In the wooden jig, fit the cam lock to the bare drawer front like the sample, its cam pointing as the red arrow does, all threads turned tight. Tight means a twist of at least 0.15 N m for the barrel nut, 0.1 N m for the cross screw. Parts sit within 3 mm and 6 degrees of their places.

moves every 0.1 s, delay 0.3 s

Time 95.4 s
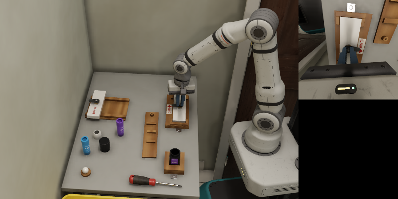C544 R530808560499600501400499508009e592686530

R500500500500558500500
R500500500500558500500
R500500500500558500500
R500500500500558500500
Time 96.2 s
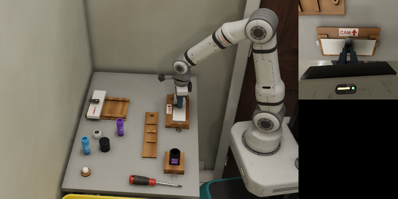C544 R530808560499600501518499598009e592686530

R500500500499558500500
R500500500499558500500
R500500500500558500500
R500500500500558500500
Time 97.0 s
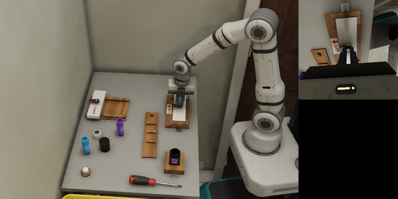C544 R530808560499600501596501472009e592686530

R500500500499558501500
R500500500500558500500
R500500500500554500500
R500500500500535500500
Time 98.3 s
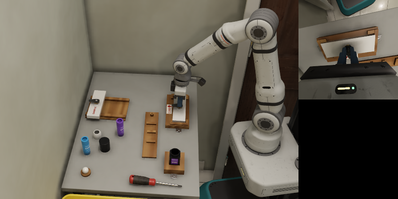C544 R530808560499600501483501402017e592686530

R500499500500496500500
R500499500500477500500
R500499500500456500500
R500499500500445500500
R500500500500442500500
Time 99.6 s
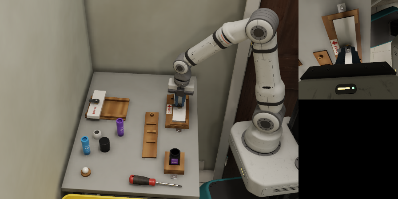C544 R530808560498600501600502505017e593686530

R500500500500442499500
R500500500500442500500
R500500500501442500500
R500500500501442500500
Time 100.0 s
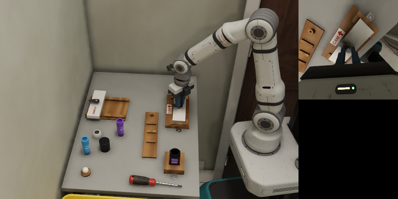C544 R530808560499600500564500577017e592686530

R500500500500442500500
R501499500500442500500
R500499500500442500500
R500500500501443500500
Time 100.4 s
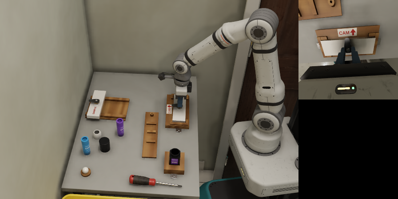C544 R530808560499600501485499599017e593686530

R500500500501443500500
R500500500500442500500
R500500500500442500500
R500500500500446500500
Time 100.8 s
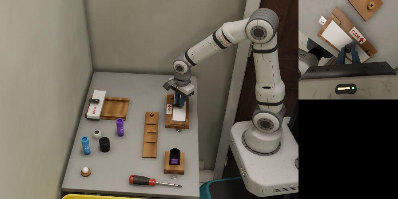C544 R530808560499600501417499556017e593686530

R500500500501465500500
R500501500
R500501500500498500500
hold
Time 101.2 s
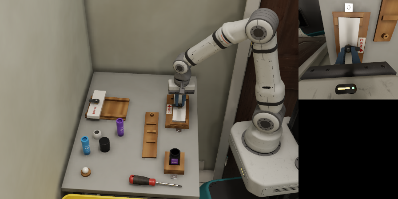C544 R530808560499600501401499488017e593686530

hold
R500500500500500500483
hold
hold
hold
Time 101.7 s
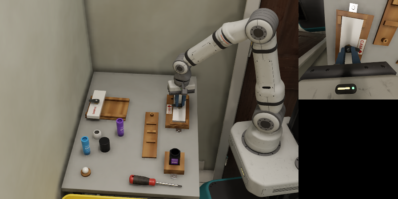C544 R530808560499600501401499486017e592686530

hold
hold
R500500500500504500500
R500500500500522500500
R500500500500541500500
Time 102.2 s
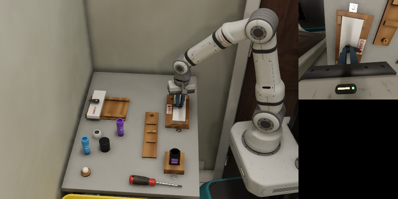C544 R530808560499600501401499486009e592686530

R500500500500551500500
R500500500499553500500
R500500500499553500500
R500500500500553500500
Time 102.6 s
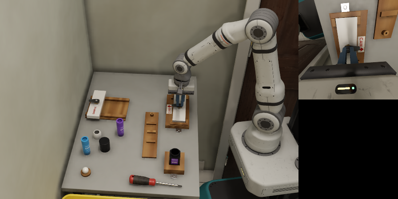C544 R530808560499600501403499525009e592686530

R500500500500553500500
R500500500500554500500
R500500500500554500500
R500500500500553500500
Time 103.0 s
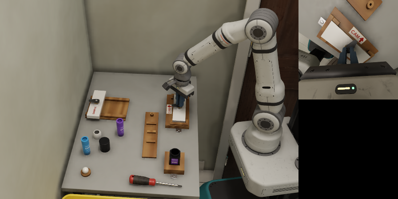C544 R530808560499600501448499585009e592686530

R500500500500553501500
R500500500499553501500
R500500500499553500500
R500500500499553500500
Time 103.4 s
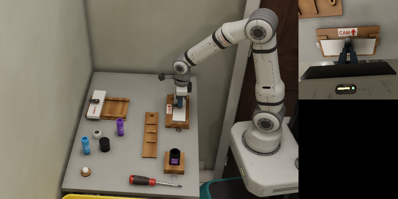C544 R530808560499600501522499597009e592686530

R500500500500554500500
R500500500500554500500
R500500500500553500500
R500500500500553500500
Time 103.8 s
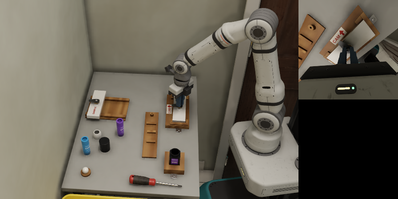C544 R530808560499600501584501554009e592686530

R500500500499553500500
R500500500499553501500
R500500500500554500500
R500500500500554500500
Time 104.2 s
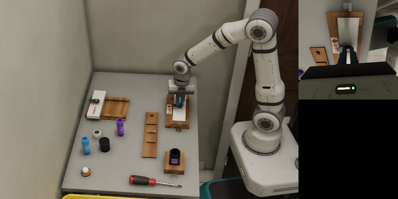C544 R530808560499600501598501480009e592686530

R500500500500553500500
R500500500500553500500
R500500500500553500500
R500500500500550500500
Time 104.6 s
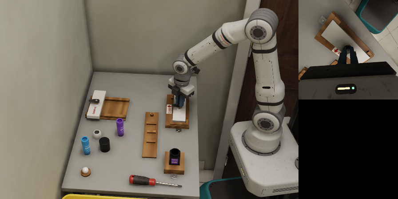C544 R530808560499600501556501417009e592686530

R500500500500532500500
hold
R500500500500502500500
hold
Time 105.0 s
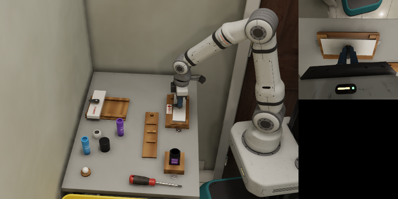C544 R530808560499600501487501401009e592686530

hold
R500500500500500500510
R500500500500500500508
hold
hold
